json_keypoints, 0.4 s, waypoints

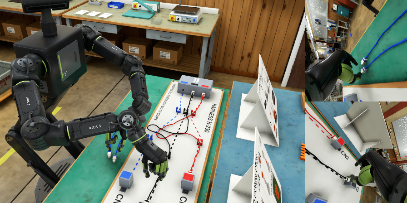R 637 -354 128, 5 -32 -95, 100 3 4, 19, tips 16 23 124, 15 71 125, 6 43 74, -10 41 66, -21 39 60. L 408 -204 48, 12 -51 -85, 97 26 -2, 15, tips 15 -25 124, 15 -68 126, 7 -44 74, -10 -41 66, -21 -39 60. Base. Camera 831 -978 884, -26 79 -56, 95 33 2
{"right": {"points": [630.9, -315.7, 241.8, 617.5, -355.0, 127.6, 656.4, -353.8, 129.3], "thumb": [15.6, 23.0, 123.8], "index": [15.2, 70.7, 125.3], "middle": [6.5, 43.2, 74.1], "ring": [-10.0, 40.6, 66.3], "little": [-21.1, 39.4, 59.9]}, "left": {"points": [393.3, -141.9, 149.6, 425.2, -199.2, 47.5, 391.0, -208.2, 48.0], "thumb": [15.2, -25.4, 124.1], "index": [15.1, -67.9, 125.6], "middle": [6.6, -43.5, 73.7], "ring": [-9.7, -40.7, 65.7], "little": [-21.5, -39.3, 59.5]}, "base": [0.0, 0.0, 0.000]}

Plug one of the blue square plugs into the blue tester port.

{"right": {"points": [630.9, -315.6, 241.8, 617.2, -355.0, 127.6, 656.6, -353.8, 129.3], "thumb": [16.0, 22.2, 123.8], "index": [15.4, 71.0, 125.0], "middle": [6.5, 43.3, 74.3], "ring": [-10.1, 40.6, 66.2], "little": [-20.8, 39.4, 60.0]}, "left": {"points": [398.1, -145.0, 126.4, 425.7, -203.3, 24.6, 403.2, -209.6, 24.8], "thumb": [15.3, -31.9, 123.6], "index": [15.7, -59.2, 124.5], "middle": [6.6, -43.5, 73.8], "ring": [-9.8, -40.7, 65.4], "little": [-20.8, -39.3, 58.9]}, "base": [-0.1, 0.1, 0.000]}
